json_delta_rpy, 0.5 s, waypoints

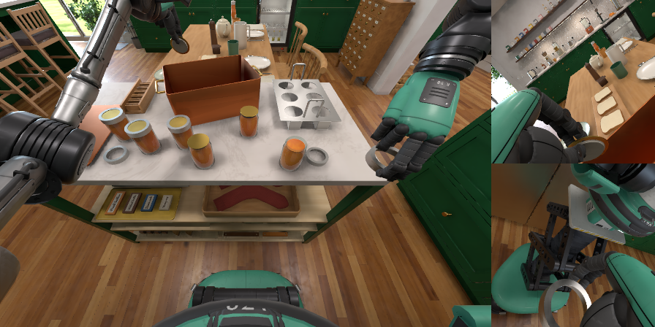R 346 -267 179, 0 0 -100, -87 49 0, 63, tips 15 7 124, 24 86 125, 6 85 125, -10 43 56, -22 42 51. L 791 221 248, 47 2 -88, -88 -5 -47, 0, tips 15 -39 124, 24 -52 126, 6 -53 125, -10 -42 56, -22 -42 51. Base. Head 0 43. Camera 151 0 415, 61 0 -79, 0 -100 0

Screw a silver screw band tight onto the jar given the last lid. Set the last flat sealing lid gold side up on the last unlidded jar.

{"right": {"position": {"x": -0.2, "y": -0.4, "z": 92.6}, "rotation": {"roll": 0.0, "pitch": 0.1, "yaw": 0.0}, "grip": 0.50, "thumb": {"thumb_x": 2.0, "thumb_y": 15.0, "thumb_z": -1.0}, "index": {"index_x": -0.9, "index_y": -8.7, "index_z": -0.1}, "middle": {"middle_x": 0.0, "middle_y": -7.4, "middle_z": -0.9}, "ring": {"ring_x": -0.1, "ring_y": 0.3, "ring_z": -0.2}, "little": {"little_x": 0.4, "little_y": 0.0, "little_z": 0.0}}, "left": {"position": {"x": -55.5, "y": -79.1, "z": 1.0}, "rotation": {"roll": 11.9, "pitch": 0.5, "yaw": 0.6}, "thumb": {"thumb_x": 2.0, "thumb_y": -14.0, "thumb_z": -5.0}, "index": {"index_x": -2.0, "index_y": 7.9, "index_z": -3.0}, "middle": {"middle_x": -0.5, "middle_y": 6.3, "middle_z": -3.0}, "ring": {"ring_x": -0.2, "ring_y": -0.3, "ring_z": -0.3}, "little": {"little_x": 0.7, "little_y": 0.9, "little_z": 0.6}}, "base": {"forward": -0.2, "left": -0.2, "turn_left": 0.0}}
